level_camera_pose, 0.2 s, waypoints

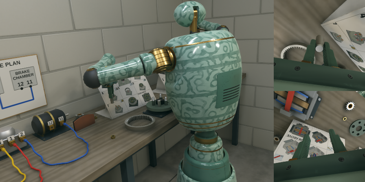R 464 226 1876, 1 100 -1, -3 -1 -100, 46. L -188 397 1311, -1 100 1, 20 -1 98, 19. Base. Camera 557, -2 28 96, 100 9 0
R616556719501600499497499400046 L453599578499600501520499598019 B500500500

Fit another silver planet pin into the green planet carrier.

L467597582500600501528499596000
